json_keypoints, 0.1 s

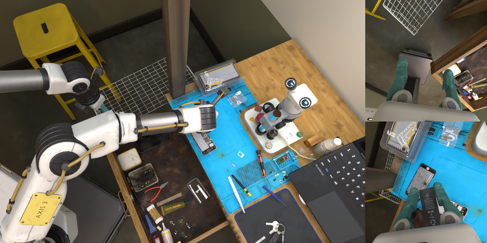R 618 -351 73, 45 11 -88, 7 -99 -9, 29. L 458 -43 68, 0 0 -100, 0 -100 0, 72. Camera 311 -432 799, 31 16 -94, 50 -87 1
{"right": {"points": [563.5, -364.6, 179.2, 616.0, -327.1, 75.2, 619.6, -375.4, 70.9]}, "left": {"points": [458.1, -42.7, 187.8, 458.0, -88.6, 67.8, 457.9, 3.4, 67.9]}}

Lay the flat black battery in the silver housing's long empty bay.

{"right": {"points": [545.7, -385.3, 172.5, 588.9, -329.5, 72.9, 606.2, -369.7, 67.6]}, "left": {"points": [458.0, -42.8, 187.8, 458.0, -88.7, 67.8, 457.9, 3.3, 67.9]}}
